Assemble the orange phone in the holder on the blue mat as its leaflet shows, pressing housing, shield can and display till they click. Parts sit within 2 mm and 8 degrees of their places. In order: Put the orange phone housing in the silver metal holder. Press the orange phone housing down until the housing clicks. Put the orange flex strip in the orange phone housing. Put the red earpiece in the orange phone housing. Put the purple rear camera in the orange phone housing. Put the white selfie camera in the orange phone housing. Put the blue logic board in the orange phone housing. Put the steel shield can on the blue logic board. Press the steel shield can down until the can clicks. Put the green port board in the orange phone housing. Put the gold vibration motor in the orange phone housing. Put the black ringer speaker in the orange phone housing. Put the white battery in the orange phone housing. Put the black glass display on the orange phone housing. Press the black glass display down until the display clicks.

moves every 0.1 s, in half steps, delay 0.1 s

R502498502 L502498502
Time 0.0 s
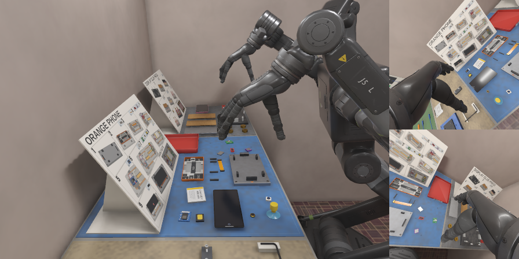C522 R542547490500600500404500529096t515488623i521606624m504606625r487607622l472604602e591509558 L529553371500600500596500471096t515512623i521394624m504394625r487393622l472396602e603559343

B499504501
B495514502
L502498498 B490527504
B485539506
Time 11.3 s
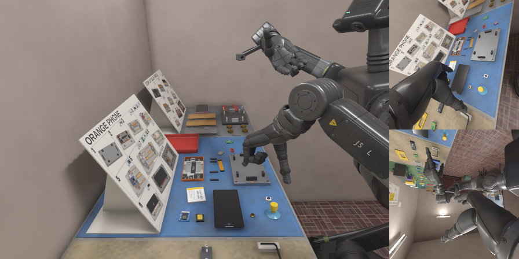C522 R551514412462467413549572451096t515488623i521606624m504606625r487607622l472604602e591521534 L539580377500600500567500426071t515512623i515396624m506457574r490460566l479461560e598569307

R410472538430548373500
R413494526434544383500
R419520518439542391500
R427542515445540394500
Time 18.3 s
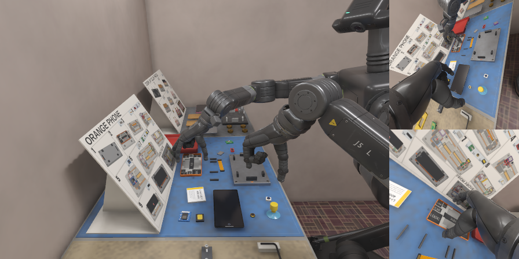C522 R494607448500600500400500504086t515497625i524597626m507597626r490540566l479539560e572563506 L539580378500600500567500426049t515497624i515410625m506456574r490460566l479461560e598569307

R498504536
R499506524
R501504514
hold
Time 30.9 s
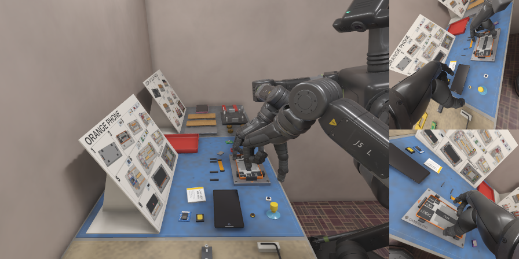C522 R543604441500600500400500505061t515496625i518598626m505547596r490540566l479539560e576565519 L539580378500600500567500426049t515497624i515410625m506456574r490460566l479461560e598569307

Rm501498489
Rm500499494
Rm500500497
hold
hold
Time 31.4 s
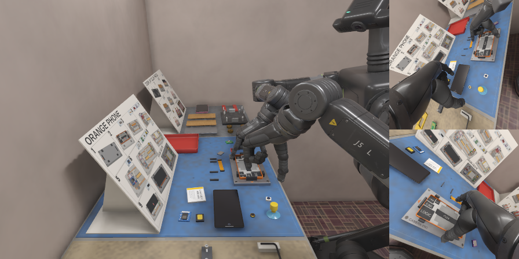C522 R543604441500600500400500505071t515487623i516604624m506543575r490540566l479539560e576565519 L539580378500600500567500426049t515497624i515410625m506456574r490460566l479461560e598569307

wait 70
Le492524506
Le485540513
Le477548519
Le477546521
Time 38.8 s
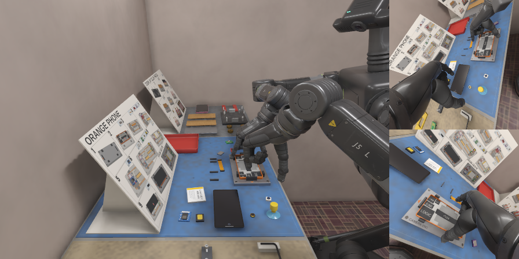C522 R543604441500600500400500505071t515487623i516604624m506544575r490540566l479539560e576565519 L539580378500600500567500426049t515497624i515410625m506456574r490460566l479461560e597572309

R502496504t500508502i499497501 L500498506e473542523
R503482514t500513502i499492501e503486512 L495498520500498500500e477514515
R503470530500496500500t500515500i500488501e507478528 L488502541500494500500e472490509
R505460556500488500500t500512496i500489498 L479504563500482500500e451490522
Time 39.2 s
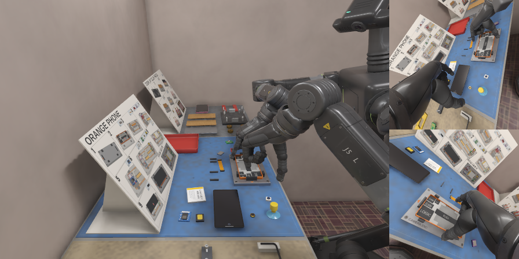C522 R543604442500600500400500505063t515494624i515600625m506544575r490540566l479539560e576565520 L538581379500600500567500426049t515497624i515410625m506456574r490460566l479461560e592579313

R508462580500478500500t500509491i500490492 L472510581500472500500e426504544
R507466596500468500500t501511484i500489485 L466512594500464502500e411518564
R509472600500462500500t501510486i501489484 L464516596500460502500
R509478600500458500500t501512490i502490489 L466518594500458502500
